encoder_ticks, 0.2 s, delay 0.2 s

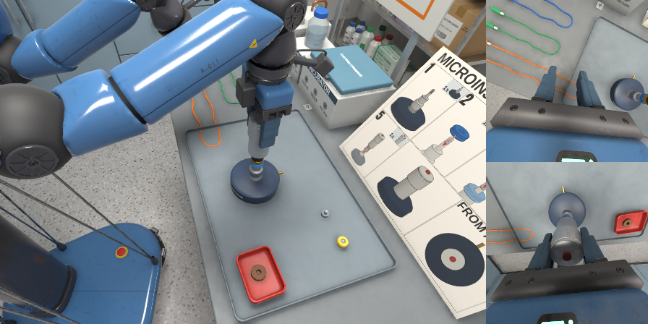R joints -32 40 68 0 -108 -169, 572 86 180, 0 0 -100, 35 -94 0, 46. L joints 4 -6 127 -14 -93 -157, 468 298 167, 44 27 -86, 52 -85 0, 37. Torso joints 785. Camera 521 -291 564, 4 62 -79, 100 -1 4
1689,2508,2823,2050,814,128,46,2097,1982,3495,1893,987,262,37,785

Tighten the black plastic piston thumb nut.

1689,2503,2810,2050,833,128,36,2097,1982,3496,1893,987,263,37,785
